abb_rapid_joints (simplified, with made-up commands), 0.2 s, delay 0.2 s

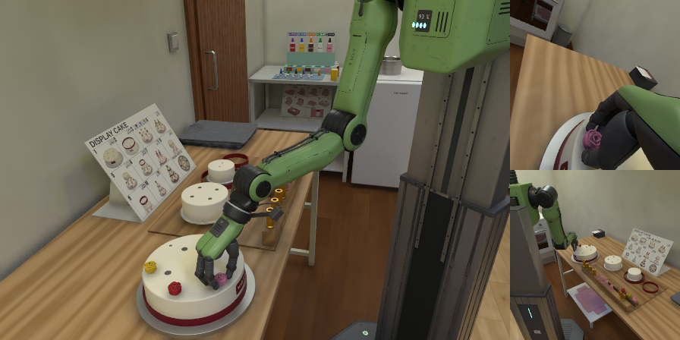R joints 11 -1 74 -47 -3, 553 -144 99, 2 -1 -100, 100 4 2, 24, tips 15 25 124, 25 64 126, 6 64 126, -10 43 56. Torso joints 930. Base. Camera 856 431 676, -52 -73 -44, -81 59 -3
MoveAbsJ [11.1,-1.1,74.1,-46.9,-2.7], v10, fine, tool0;
g_MoveTo 24.0;
Set_thumb [15.2,24.8,124.4];
Set_index [24.8,63.7,125.8];
Set_middle [6.5,64.0,125.7];
Set_ring [-10.2,43.2,55.7];
Set_torso [929.8];
Set_base [0.0,0.0,0.0];

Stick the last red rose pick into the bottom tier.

MoveAbsJ [10.0,-1.0,80.0,-51.6,-2.3], v150, fine, tool0;
g_MoveTo 44.2;
Set_thumb [15.1,17.5,124.4];
Set_index [23.8,76.7,125.7];
Set_middle [6.5,76.5,125.7];
Set_ring [-10.2,41.9,61.1];
Set_base [0.1,-0.2,0.0];
